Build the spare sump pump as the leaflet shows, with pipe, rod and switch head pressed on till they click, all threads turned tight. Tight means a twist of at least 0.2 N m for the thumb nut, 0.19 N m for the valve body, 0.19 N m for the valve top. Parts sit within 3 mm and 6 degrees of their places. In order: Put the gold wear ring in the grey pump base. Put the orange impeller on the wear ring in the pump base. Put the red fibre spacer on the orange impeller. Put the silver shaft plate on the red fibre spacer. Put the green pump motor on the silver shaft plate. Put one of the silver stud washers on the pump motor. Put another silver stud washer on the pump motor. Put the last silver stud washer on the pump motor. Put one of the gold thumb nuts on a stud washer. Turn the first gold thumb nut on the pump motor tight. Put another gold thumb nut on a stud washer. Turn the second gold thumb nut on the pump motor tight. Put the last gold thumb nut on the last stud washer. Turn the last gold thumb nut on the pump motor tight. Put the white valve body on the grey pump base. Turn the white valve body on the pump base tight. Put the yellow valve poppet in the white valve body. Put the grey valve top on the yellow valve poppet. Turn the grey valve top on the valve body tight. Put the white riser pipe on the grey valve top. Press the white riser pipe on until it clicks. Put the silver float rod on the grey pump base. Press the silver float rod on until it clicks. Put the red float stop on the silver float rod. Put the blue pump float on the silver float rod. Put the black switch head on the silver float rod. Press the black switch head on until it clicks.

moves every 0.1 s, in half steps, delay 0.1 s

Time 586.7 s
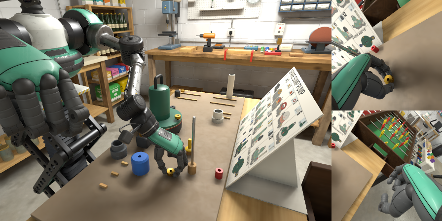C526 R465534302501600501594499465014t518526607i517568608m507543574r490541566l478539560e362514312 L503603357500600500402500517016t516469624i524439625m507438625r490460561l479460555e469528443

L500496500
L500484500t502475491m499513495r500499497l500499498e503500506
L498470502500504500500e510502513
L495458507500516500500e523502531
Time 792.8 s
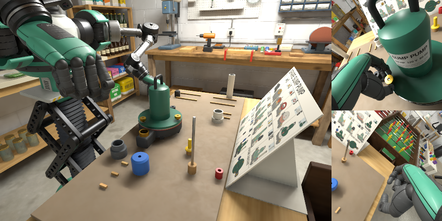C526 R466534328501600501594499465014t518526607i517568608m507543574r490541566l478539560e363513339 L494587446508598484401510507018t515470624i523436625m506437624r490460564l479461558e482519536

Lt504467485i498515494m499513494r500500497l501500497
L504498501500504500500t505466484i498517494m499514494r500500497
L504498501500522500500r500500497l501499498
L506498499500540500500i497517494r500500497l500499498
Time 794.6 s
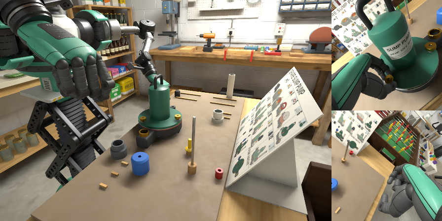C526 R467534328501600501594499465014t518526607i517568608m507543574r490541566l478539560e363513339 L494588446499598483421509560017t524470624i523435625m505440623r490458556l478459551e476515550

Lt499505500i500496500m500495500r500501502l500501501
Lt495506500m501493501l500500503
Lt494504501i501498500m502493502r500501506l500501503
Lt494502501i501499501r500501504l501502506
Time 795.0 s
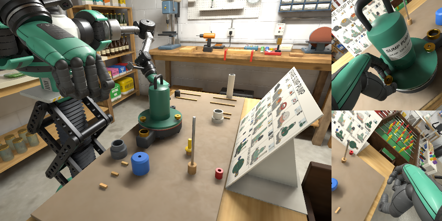C526 R466534328501600501594499465014t518526607i517568608m507543574r490541566l478539560e363513339 L494587446499598483421509560027t521475623i523432625m505434623r490459558l478459553e476514550

Lt496501501
Lr500500502l501501504
Lt498500500r500500502
L500500500500494500500t499498500i500502500m500502501r500500504l500500502
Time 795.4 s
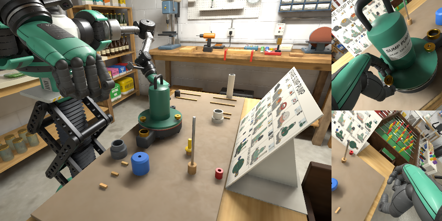C526 R466534328501600501594499465014t518526607i517568608m507543574r490541566l478539560e363513339 L494587446499598483421509560030t516476625i524431626m506431625r490460562l479461558e476514550

L500500500500462502500t500493499i500504499m500502500l500500501
L500500500500432502500t500498500i500503500m500501500e525514452
L500500500500448500500t500496500i500506500m500505500
L500498500500480498500t500501500
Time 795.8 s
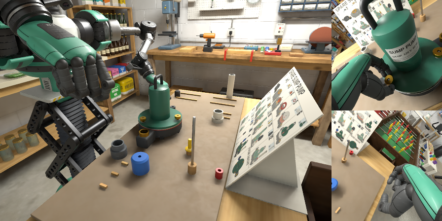C526 R466534329501600500594499465014t518526607i517568608m507543574r490541566l478539560e363513339 L494588446503598483406509533025t515473624i524434625m506432625r490460566l478461560e480517543

Li500506500m500505500
Li500506500m500505500
L500500500i500502500m500505500
Lm500505500
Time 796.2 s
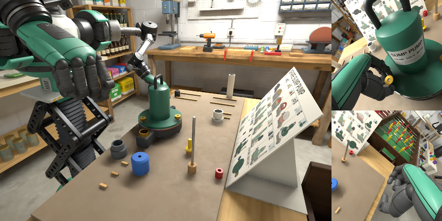C526 R466534328501600501594499465014t518526607i517568608m507543574r490541566l478539560e363513339 L494587446504598483405509530020t515474624i524439626m506439625r490460566l478461560e480517543

Lt501489498i499508498m500504498
Lt503470490i497517494m499512494r500500498l501499498
Lt505455478i495525489m498520488r500500497
Lt505458479i495523489l501499497
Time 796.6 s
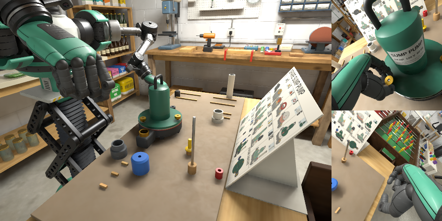C526 R467534328501600501594499465014t518526607i517568608m507543574r490541566l478539560e363513339 L494587446504598483405509530016t516472624i525441626m506440625r490460565l479461559e480517543

Lt505458478i495524488m498521488r500500497
L500498500500502500500t505454473i494526486m495523486r500500497l501500498
L500500500500512500500t505452471i495528485m496524485l500500498
L502500502500524500500t506453472r500500497l500500498
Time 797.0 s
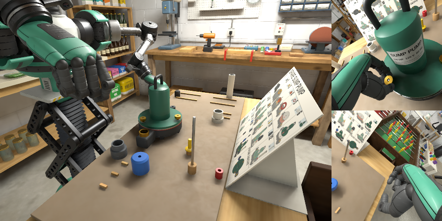C526 R466534328501600501594499465014t518526607i517568608m507543574r490541566l478539560e363513339 L494588446504598483405509531014t516470624i524442626m506441625r490460561l479460556e479517544

L502498502500530500500i494527486l500500498
L502498502500532500500r500499497l500499498
L500498500498532500500m499522487l500499498
L498498498498530500500
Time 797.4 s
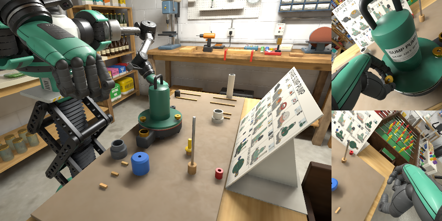C526 R467534328501600501594499465014t518526607i517568608m507543574r490541566l478539560e363513339 L495588446500598483414509551013t521470624i525442626m506443624r490459558l478459553e477516549

L498498498500518500500t499453472m499520489r500499498l500499498
hold
hold
Lt497455473m500521487r500498499
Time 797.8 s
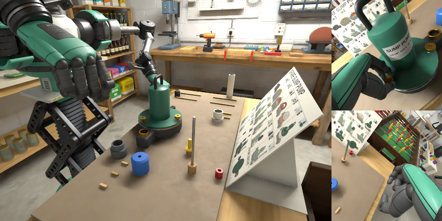C526 R466534328501600501594499465014t518526607i517568608m507543574r490541566l478539560e363513339 L494588446498598483420509560011t522469623i526443625m505443624r490458556l478458551e476515550

Lt498464483i494520491m500516491r500499500
Lt498487496i498507498m500506498
Lt500501500i500499500m500500501r500501500
Li500499500m498500500r500501500
Lt500501499i500498499m500499499
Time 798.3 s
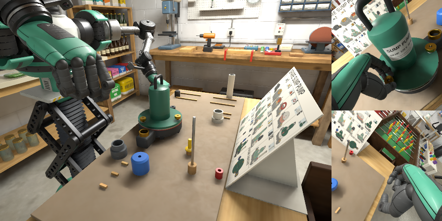C526 R466534328501600501594499465014t518526607i517568608m507543574r490541566l478539560e363513339 L494588446498598483420509560015t522471624i526441626m505441625r490458556l478458551e476515550

Lt500501499i500498499m500498499
Lt499504500i500493500m500494500r500501502l500501501
Lt495507501i500489500m501490501r500500504
Lt494505501i498492500r500501504l501502505
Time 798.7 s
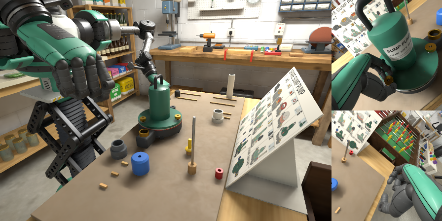C526 R466534328501600501594499465014t518526607i517568608m507543574r490541566l478539560e363513339 L494588446498598483420509560022t522474623i526436625m505437624r490459557l478459551e476515550

Lt495501501m501496501r500501506l501501504
Li498500500l501502504
Lt498498500r500500504l501501503
Lr500500502
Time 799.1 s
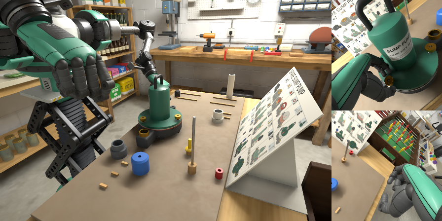C526 R466534328501600501594499465014t518526607i517568608m507543574r490541566l478539560e363513339 L494588446498598483420509560031t516477624i524430625m506431626r490460563l479461556e476515550

Lr500500502l500500502
hold
L498498500500496500500l500500501
L498500502500468500500l500500501e509506482
L498500502500438498500
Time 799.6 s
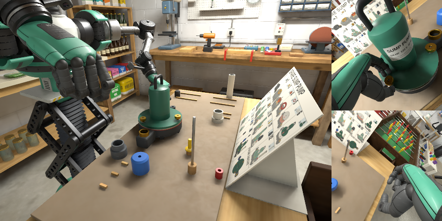C526 R466534328501600501594499465014t518526607i517568608m507543574r490541566l478539560e363513339 L494587446499598483418509556030t515476624i524430625m506431626r491460566l479461559e477516549

L498498500500424498500e529518437
L496500499500428500500t500498500i500503500m500504499
L498500498500454500500t500496500i500505500m500506499
Lt500496500i500505500
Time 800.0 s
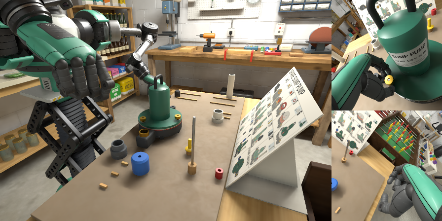C526 R466534328501600501594499465014t518526607i517568608m507543574r490541566l478539560e363513339 L494587446507598483401509510028t515475624i524432625m506433625r491460566l479461559e482520537

Lt500496500i500505500m500504500
Lt500496500i500505500m500504500
Lt500501500i500505500m500504500
Lt500499500i500501500m501500500
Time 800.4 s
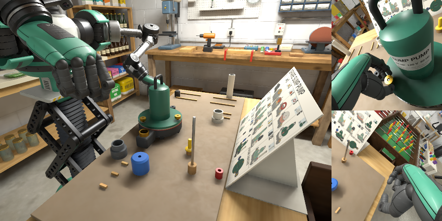C526 R466533329501600501594499465014t518526607i517568608m507543574r490541566l478539560e363513339 L494587446508598483401509506019t515472625i524437626m506438625r491460566l479461559e482520536

Lt501486496i499506498m500505498r500500499l500499499
Lt503472490i498512495m499511495r500500497l501499498
Lt504464484i497517493m499516492l501499497
L500498502500502500500r500500497
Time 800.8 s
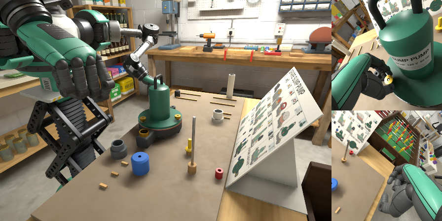C526 R466534328501600501594499465014t518526607i517568608m507543574r490541566l478539560e363513339 L494588446508598484401509507015t516469624i524439625m506440625r491460563l479460557e482520536

L502498500500520500500t504466485i496517493m499516492r500500497l500500498e495486521
L502498500500542498500l500500498
L502498500500552498500r499500497l500500498
L502498498500552500500t501466484i498518493m501514493l500499498
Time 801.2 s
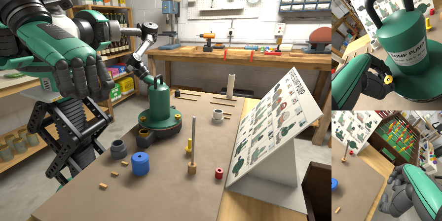C526 R466534328501600501594499465014t518526607i517568608m507543574r490541566l478539560e363513339 L494588446504598483405510531014t519469624i522439625m504442624r490460560l479460555e479517543

L499498496500552500500m501512494r500499497l500499498
L497496494498550500500t496466485l500499498
L495496495498532500500
L495496497500512500500t493466484r500499499l500499498
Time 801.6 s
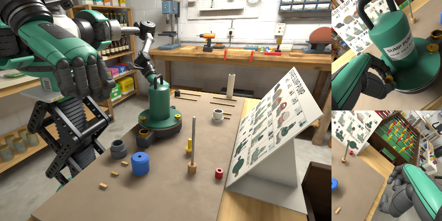C526 R467534329501600501594499465014t518526607i517568608m507543574r490541566l478539560e363513339 L494588446499598482420510559013t522469624i524440625m505442624r491459558l478459552e476516550

hold
hold
Lt493467485i497515494m500514493r499499499
hold
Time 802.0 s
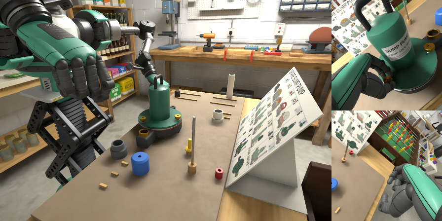C526 R467534328501600501594499465014t518526607i517568608m507543574r490541566l478539560e363513339 L494588445498598483421509560012t520468624i525442625m505440624r490458556l478458551e476515550

hold
L498494498
Lt493468485i496513495m500516493r500499499e502488500
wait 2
Lt493468485m500517492
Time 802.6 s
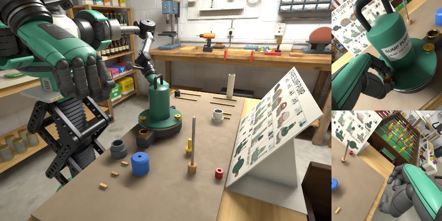C526 R467534328501600501594499465014t518526607i517568608m507543574r490541566l478539560e363513339 L494587445498598482421509560012t519468624i524442625m505439625r490457556l478458551e476514550

Lt495483494i499507497m500509496
Lt501500500i501500500m500501500
Lt501501500i500499500m500499500
Lt500501500i500498500m500498500
Lt499501500i499497500m500498500
L500500502t499502500i500497500m500498500
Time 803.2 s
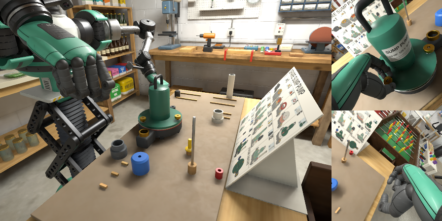C526 R466534328501600501594499465014t518526607i517568608m507543574r490541566l478539560e363513339 L494587445499598482421510560017t520471624i524440625m505437625r490457556l478458551e476514550

Lt498506499i500492500m501493499r500502504l500501503
Lt497505500m501493500
Lt497503500i500494500m501496500r500502507l501502506
Ll500501503
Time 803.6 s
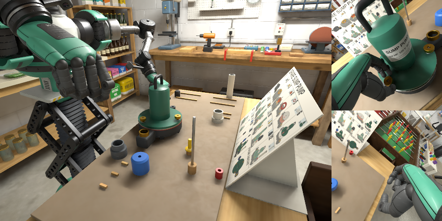C526 R467534328501600501594499465014t518526607i517568608m507543574r490541566l478539560e363513339 L494587445498598482421509561029t517476624i524433625m505430625r490459559l478459553e476514550

Lm501501500r500500504l500500503
Lt499500500r500500502l500500502
Lr500500502
Lr500500502
Ll501500501
